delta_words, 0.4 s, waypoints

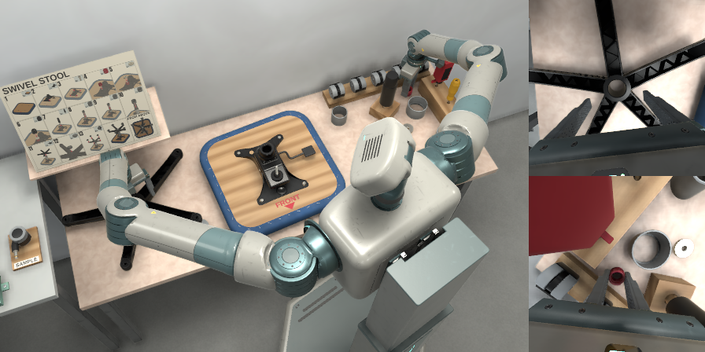R 475 1757 1362, 0 100 0, -59 0 -81, 34. L -500 1693 870, 0 100 0, 81 0 58, 122. Base. Camera 1784, -3 87 49, 100 4 0

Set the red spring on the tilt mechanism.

R left 25 up 159 near 21 close 4 L right 0 tipaway 0 B500500500
